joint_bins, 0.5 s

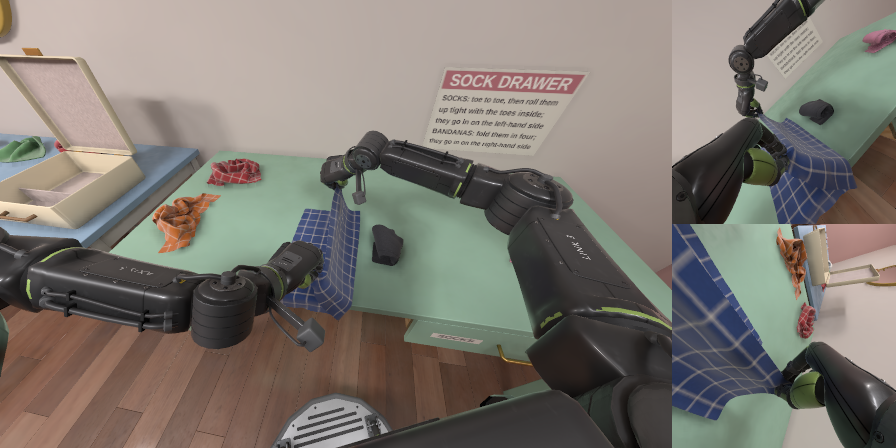R joints 84 34 -84 79 68 -49 -29, 663 -143 319, 50 -28 -82, 39 92 -8, 0, tips 14 42 125, 22 49 125, 7 49 126, -12 47 121, -27 49 109. L joints 91 31 -102 141 25 -71 86, 359 -26 324, 25 -19 -95, -74 60 -32, 0, tips 13 -50 120, 17 -57 126, 4 -54 125, -12 -49 122, -27 -51 109. Torso joints 398. Base. Head -12 45. Camera 103 -17 731, 69 -15 -71, -21 -98 0

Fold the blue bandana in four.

127 100 119 100 121 124 138 0 128 128 128 128 128 128 128 128 128 128 128 128 128 128 128 103 152 113 133 75 130 133 0 128 128 128 128 128 128 128 128 128 128 128 128 128 128 128 127 128 128 128 128 128
